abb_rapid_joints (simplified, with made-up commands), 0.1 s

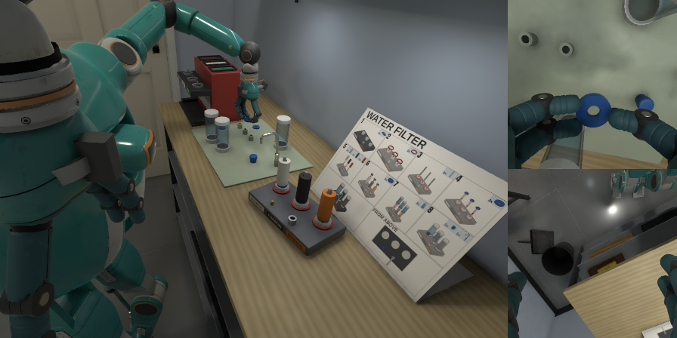R joints 101 109 -51 132 129 -104 -35, 260 -320 350, 0 0 -100, 0 100 0, 126, tips 0 -75 146, 12 74 147, -12 74 147. L joints 57 109 -62 107 -77 68 -38, 360 506 124, 1 0 -100, 61 -79 1, 22, tips 0 22 130, 12 -18 131, -12 -16 130. Torso joints 467. Base. Camera 398 -478 571, -1 83 -56, 100 4 5
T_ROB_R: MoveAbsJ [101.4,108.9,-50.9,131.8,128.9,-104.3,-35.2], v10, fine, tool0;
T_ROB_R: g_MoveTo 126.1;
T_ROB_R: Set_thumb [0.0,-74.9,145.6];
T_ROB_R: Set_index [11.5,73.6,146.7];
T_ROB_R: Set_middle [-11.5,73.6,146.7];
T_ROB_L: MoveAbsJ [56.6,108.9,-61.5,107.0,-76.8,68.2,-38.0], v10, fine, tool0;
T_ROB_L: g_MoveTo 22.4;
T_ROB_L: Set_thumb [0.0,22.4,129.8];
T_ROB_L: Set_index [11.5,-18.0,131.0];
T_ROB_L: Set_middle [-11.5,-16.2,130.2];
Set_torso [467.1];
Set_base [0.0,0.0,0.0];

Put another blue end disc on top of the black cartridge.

T_ROB_L: MoveAbsJ [61.3,104.4,-56.7,109.8,-78.5,76.4,-29.0], v400, fine, tool0;
T_ROB_L: g_MoveTo 7.3;
T_ROB_L: Set_thumb [0.0,16.4,127.2];
T_ROB_L: Set_index [11.5,-12.1,129.0];
T_ROB_L: Set_middle [-11.5,-12.7,129.0];
